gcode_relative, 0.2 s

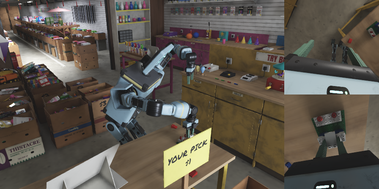R 544 -168 88, 0 0 -100, 52 86 0, 31. L 433 248 362, 1 0 -100, 0 -100 0, 110. Base. Camera 842 -1535 984, -41 83 -38, 90 43 -4

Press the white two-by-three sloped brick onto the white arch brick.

T1 G91 G1 X-0.3 Y-0.1 Z-5.9 A0.0 B0.0 C0.0 S0.4
